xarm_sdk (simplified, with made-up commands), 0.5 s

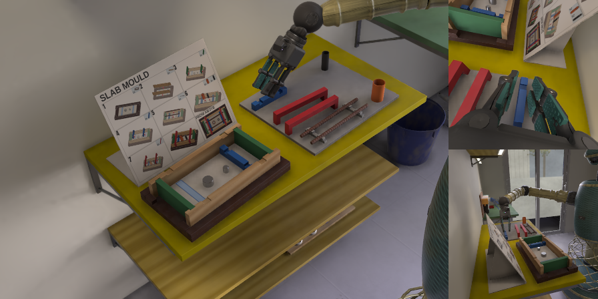R 791 -160 79, 20 63 -75, 95 -30 0, 30. Base. Camera -64 958 1141, 50 -54 -68, -77 -63 -7
arm.set_servo_cartesian([790.6, -159.7, 78.8, 179.9, -41.7, 72.5])
arm.set_gripper_position(226)
base.move(0.0, 0.0, 0.0)

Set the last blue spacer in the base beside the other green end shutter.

arm.set_servo_cartesian([795.6, -175.5, 70.9, 179.9, -45.6, 77.1])
base.move(-0.1, 0.0, 0.0)
